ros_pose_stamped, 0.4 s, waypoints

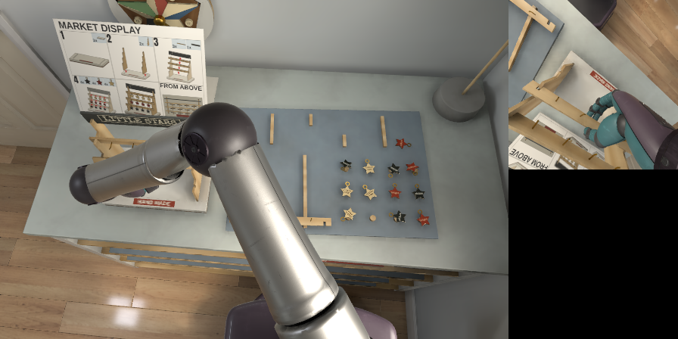R 459 449 157, 88 0 -47, -47 0 -88, 17, tips 15 30 125, 24 62 126, 7 63 125, -10 43 56, -22 42 51. Base. Camera 124 109 988, 38 7 -92, 9 -100 -4
pose: {position: {x: 0.4588, y: 0.4491, z: 0.1571}, orientation: {x: -0.608, y: 0.605, z: -0.364, w: 0.364}}
gripper: {position: 0.0171}
thumb: {thumb_x: 0.0152, thumb_y: 0.0303, thumb_z: 0.1246}
index: {index_x: 0.0238, index_y: 0.0621, index_z: 0.1256}
middle: {middle_x: 0.0071, middle_y: 0.0628, middle_z: 0.1251}
ring: {ring_x: -0.0105, ring_y: 0.0426, ring_z: 0.0560}
little: {little_x: -0.0220, little_y: 0.0417, little_z: 0.0506}
base: {forward: 0.0000, left: 0.0000, turn_left: 0.000}

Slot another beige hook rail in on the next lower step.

pose: {position: {x: 0.4593, y: 0.4494, z: 0.1535}, orientation: {x: -0.608, y: 0.605, z: -0.364, w: 0.364}}
gripper: {position: 0.0024}
thumb: {thumb_x: 0.0166, thumb_y: 0.0463, thumb_z: 0.1202}
index: {index_x: 0.0223, index_y: 0.0524, index_z: 0.1226}
middle: {middle_x: 0.0067, middle_y: 0.0565, middle_z: 0.1228}
ring: {ring_x: -0.0107, ring_y: 0.0429, ring_z: 0.0559}
little: {little_x: -0.0215, little_y: 0.0417, little_z: 0.0505}
base: {forward: 0.0000, left: 0.0002, turn_left: 0.000}
